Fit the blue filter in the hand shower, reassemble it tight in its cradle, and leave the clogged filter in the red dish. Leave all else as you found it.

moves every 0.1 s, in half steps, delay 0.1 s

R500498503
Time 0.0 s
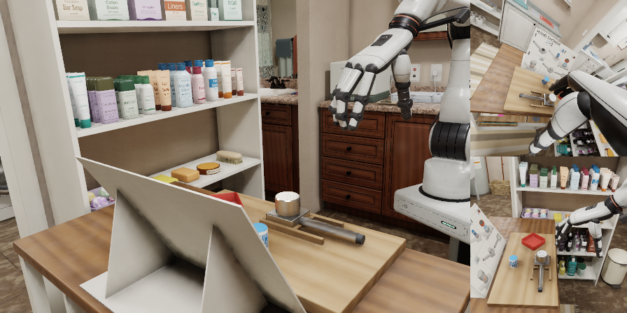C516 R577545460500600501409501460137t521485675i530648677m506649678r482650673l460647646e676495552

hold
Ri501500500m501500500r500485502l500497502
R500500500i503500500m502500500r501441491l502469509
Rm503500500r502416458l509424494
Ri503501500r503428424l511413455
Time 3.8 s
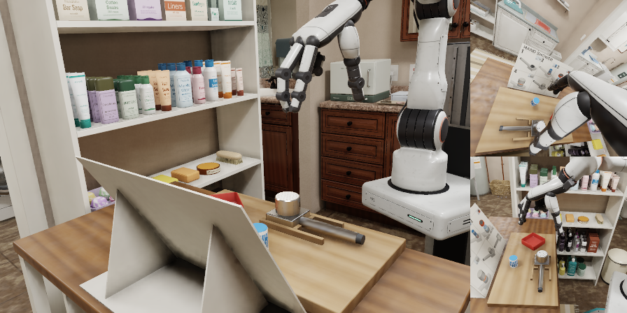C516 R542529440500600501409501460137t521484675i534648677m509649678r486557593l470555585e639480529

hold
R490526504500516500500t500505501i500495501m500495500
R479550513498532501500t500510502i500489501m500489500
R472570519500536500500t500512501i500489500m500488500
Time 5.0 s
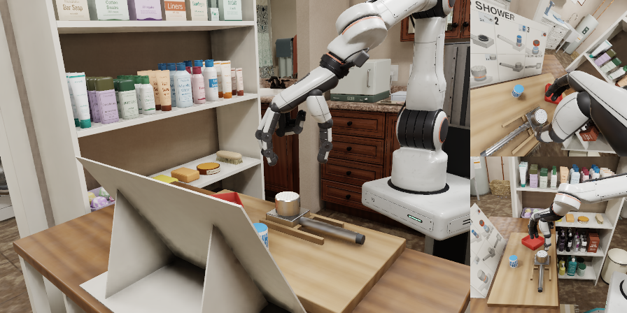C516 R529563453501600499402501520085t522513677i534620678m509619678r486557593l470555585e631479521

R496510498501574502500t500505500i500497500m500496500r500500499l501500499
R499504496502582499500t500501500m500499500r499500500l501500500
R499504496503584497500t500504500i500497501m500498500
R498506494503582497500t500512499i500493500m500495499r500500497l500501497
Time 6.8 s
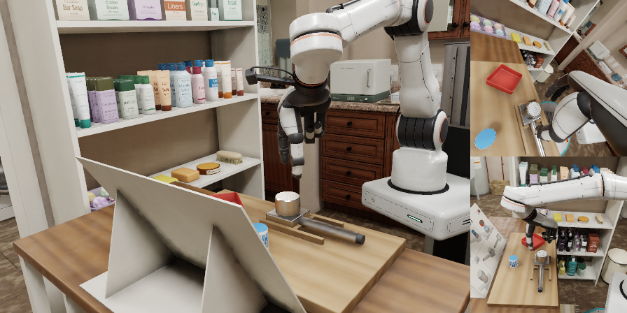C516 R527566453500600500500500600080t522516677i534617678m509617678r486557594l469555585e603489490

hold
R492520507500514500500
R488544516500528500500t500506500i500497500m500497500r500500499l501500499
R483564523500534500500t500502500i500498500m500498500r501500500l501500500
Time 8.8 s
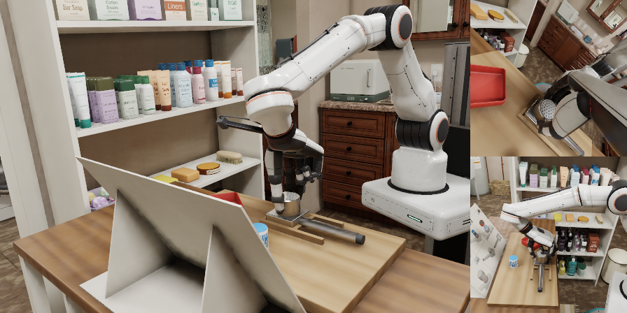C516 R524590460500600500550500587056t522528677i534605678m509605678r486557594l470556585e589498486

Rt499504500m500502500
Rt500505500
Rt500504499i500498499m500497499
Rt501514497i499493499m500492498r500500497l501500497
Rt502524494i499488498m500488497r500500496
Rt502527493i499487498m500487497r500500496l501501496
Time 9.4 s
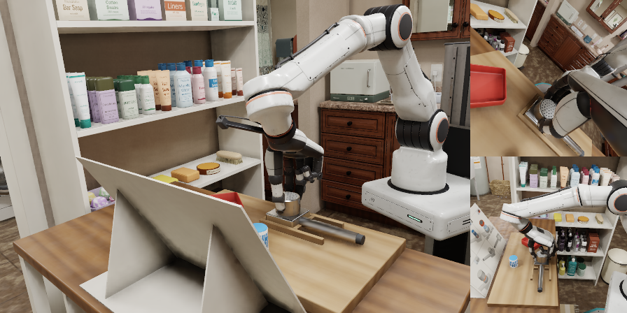C516 R524590459500600500550500587053t522532677i534606678m509606678r486557593l470556584e589498486

Rt502527493i499486497m500487496r500500496l501501496
Rr500500496
Rr500501496l501501497
Rr500501496l500501497
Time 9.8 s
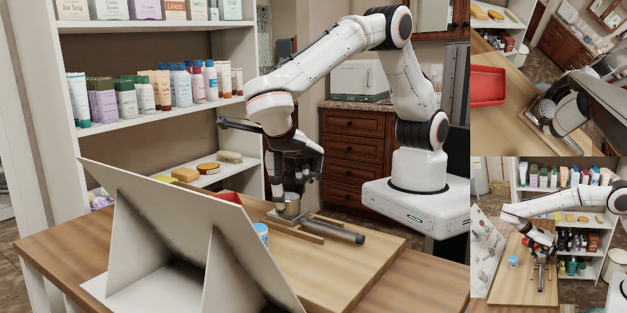C516 R524590459500600500550500587051t522533676i534605678m509605677r486557587l470557579e589498486

hold
R497502497500498500500i498487498m499487497r500501496l500501497
R499502496500488500500
R499502496500476500500r500501497l500501497
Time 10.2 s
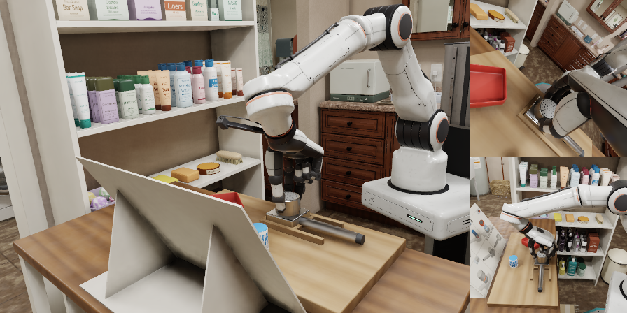C516 R524590459500600500548500587051t522533676i534605678m509605677r486558583l469558575e589497486

R500502497500458500500r499502498
R499502496500440500500
R499502496501420502500t498526493m501488497r499502499l500501499
R499502496501404502500
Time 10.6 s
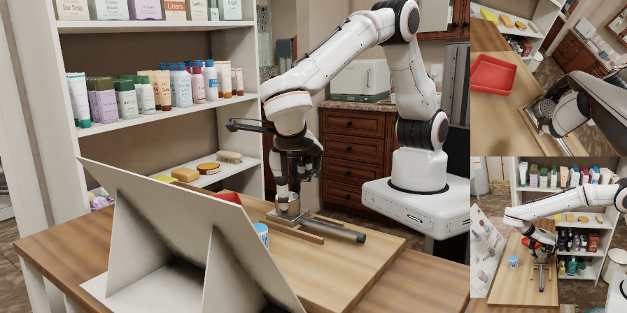C516 R525590459500600499513501599050t524534676i533605678m508605678r486560580l469559573e598492489

R500502494501398502500
R502502496500400500500
R502502496498400501500
R502502496498400501500
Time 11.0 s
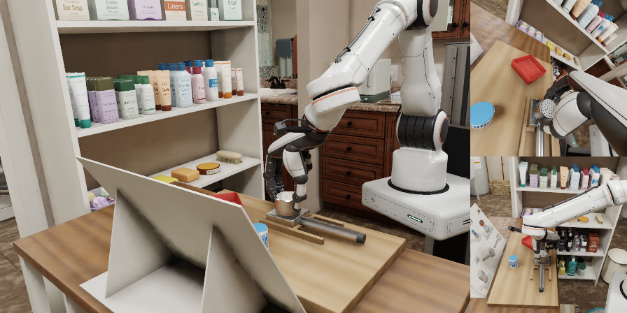C516 R525590460501600500448500585050t521534676i534605678m509605678r485561580l468560572e610485498

R502502499498402501500
R502502499497406503500
R500502497497424503500
R500502497498442501500
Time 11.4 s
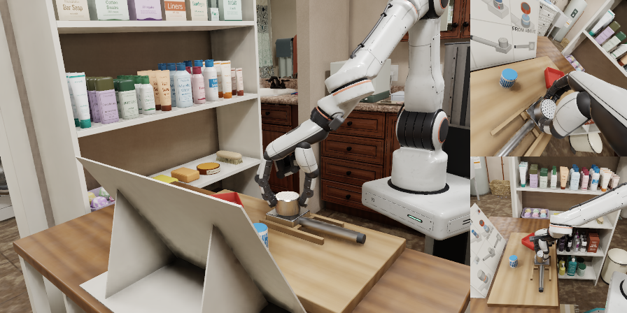C516 R525590460501600501403501526050t520534676i534604678m509605678r485561580l468560572e624480514

R500502497497452500500
R499502498497454500500
R497502497498460501500
R497502497498466501500t504526493m500486496r500501499
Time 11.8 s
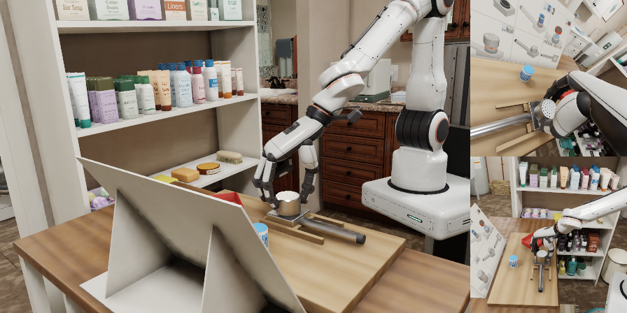C516 R525590460501600501401501484050t519534676i534604678m509606678r485561580l468560572e630479520

R497502497497470500500
R497504497499472498500
R497504497500472500500
R497502497500472500500
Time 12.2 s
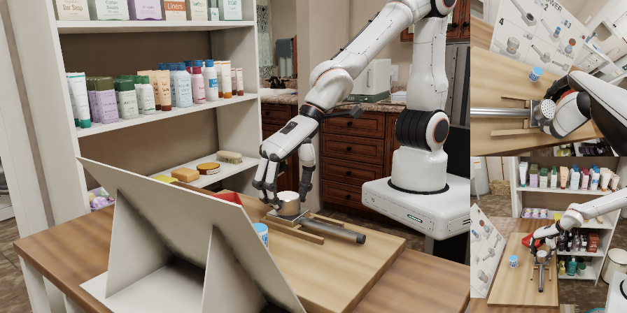C516 R525590460501600500408501460050t521533676i534604678m509605678r486561579l468560572e631479521

R497502497500470500500
R497502497500470500500
R497502497500468500500
R497502497500468500500
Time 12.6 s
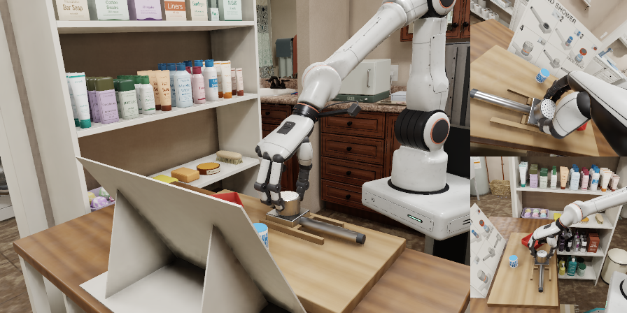C516 R525590461500600501420500440050t522533676i534604678m509605678r486561579l468560572e630479520

R497502497499468498500
R499504496499466498500
R497504497499464498500
R497502497499456498500
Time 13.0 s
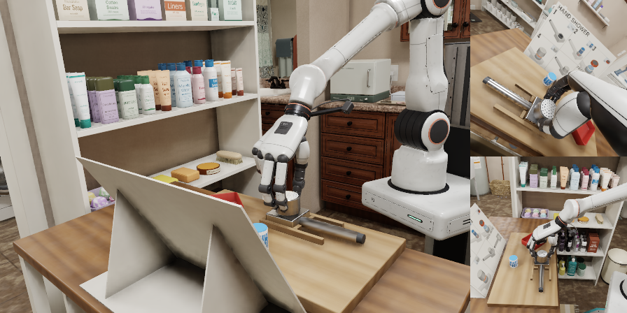C516 R525590461499600500438500422050t522533676i534604678m509605678r486561579l468560572e626479519

R497504497502446499500
R497504497502440499500
R497504497500428497500
R496504495500414497500
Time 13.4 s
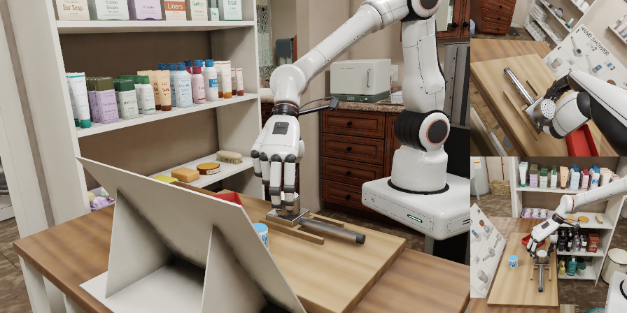C516 R525590461499600501472500404050t522533676i534604678m509605678r486561579l468560572e617480516

R496504495502406496500
R495504497502400496500
R495504497503398495500
R496504495505398496500
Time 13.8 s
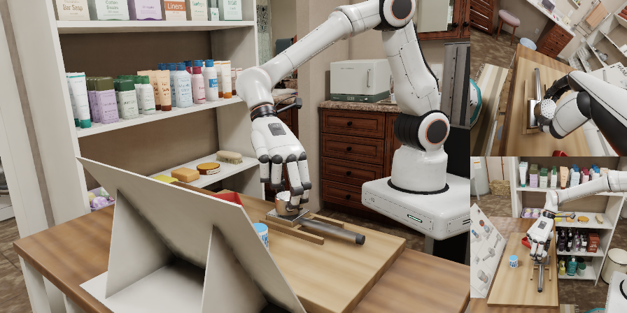C516 R524590461498600499542500409050t523533676i534604678m509605678r486561579l468560572e598486511

R496504495505422496500t500514497i499493499m500494498
R496504495505466496500t499500500i500499500m500499500
R497504497505492496500t500499500i500501500m500501500
Rt499498500i500501500m500501500
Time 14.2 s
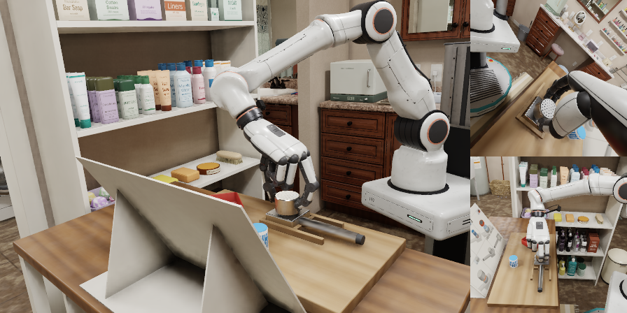C516 R524589460499600498583500444052t523532676i534605678m509605678r486561579l468560572e585493504

Rt499499500i500502500m500502500
Rt499498500i500502500m500503500
Rt499492500i499506500m500506500r500498505l501497503
Rt499493500i499505500m500504500l500498503
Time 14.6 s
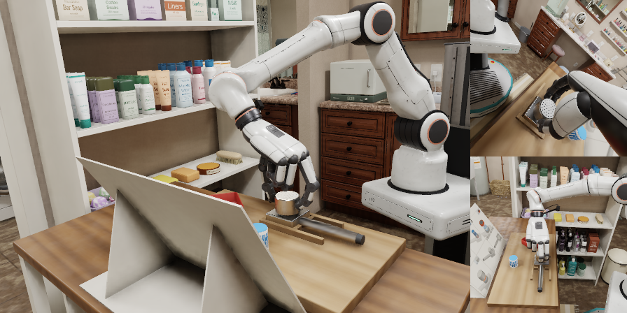C516 R524590460500600500583500444057t523530677i534607678m509608678r486561579l468560572e585494504

Ri499501500m500501500r500497510l500498506
R502504499r500499506l501499504
Rr500500505l502497505
Rm500499500r500500503l502498505
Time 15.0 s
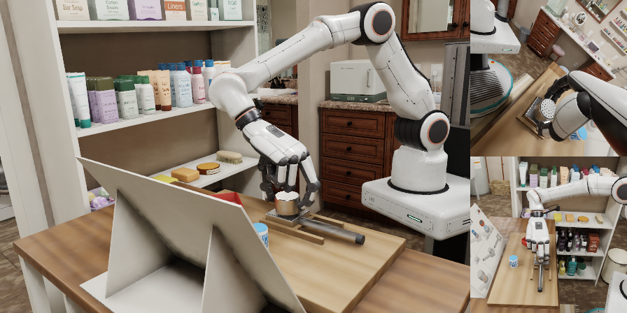C516 R524590460500600500583500444066t522523677i533611678m509611678r486558588l469557578e585494504

Rr500500503l501498504
Rr500500503l500500503
R497504497500508500500r500499502
R497504497500546500500r500499502l500501502
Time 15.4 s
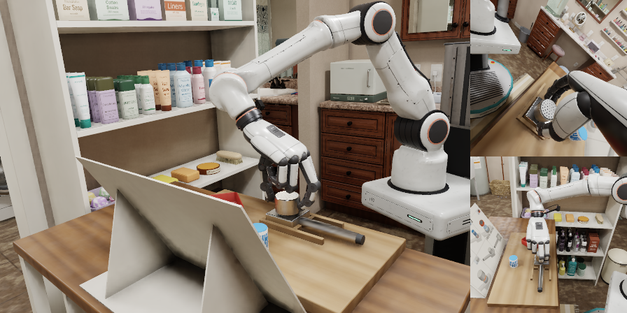C516 R524590460500600500583500444066t521523677i533610678m509610678r486558592l470554583e585494504

R499502498500584500500
R502502499498602501500
R500502497497606503500
R500502497497602503500
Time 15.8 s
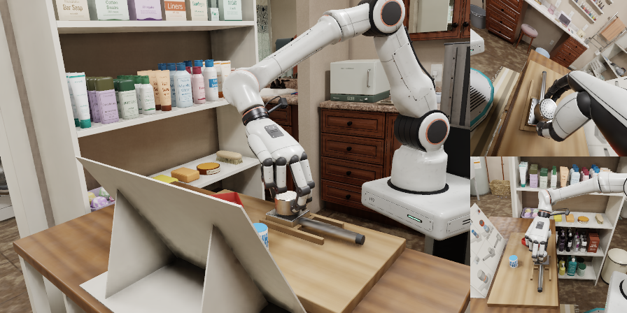C516 R524590460501600501542501409066t521523677i533610678m509610678r486557594l469555585e595487510

R499502498498596504500
R499502498498582504500
R499500498498566504500
R500502497500560506500
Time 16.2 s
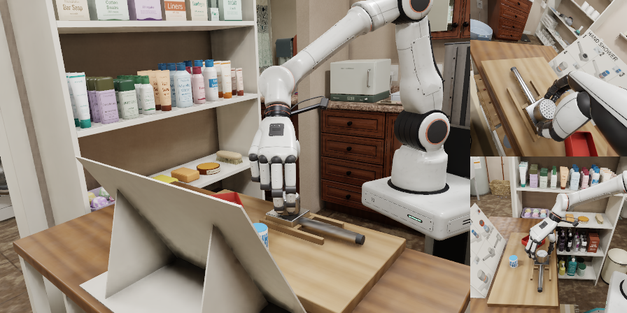C516 R524590460502600500473501404066t521523677i533610678m509610678r486557594l469555585e614481516

R500502497501554504500
R500502497500544503500
R499502496500534503500
R499502496501530502500
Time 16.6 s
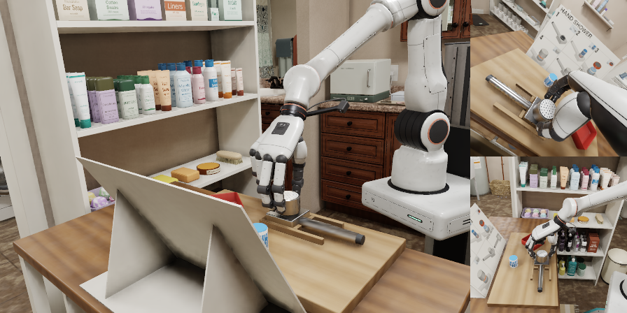C516 R524590460501600499434500425066t521523677i533610678m509610678r486557594l469555585e626479519

R500502497501530502500
R500502494501530502500
R500502494501528502500
R500502494501528502500
